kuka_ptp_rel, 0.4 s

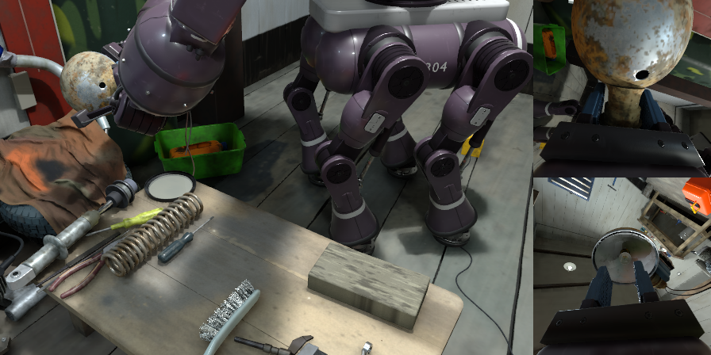R joints 73 23 -52 60 -6 35 -7, 698 110 310, 32 95 6, -71 28 -65, 36. L joints 72 67 -75 84 16 51 -56, 633 195 337, 16 -98 -8, 13 -6 99, 49. Torso joints 16. Camera 519 1056 662, -13 -82 -55, -99 16 0

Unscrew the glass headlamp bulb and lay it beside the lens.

R: PTP_REL {A1 3.24, A2 -3.44, A3 -1.58, A4 -2.68, A5 -0.80, A6 -1.87, A7 1.19}
L: GRIP(39.5)
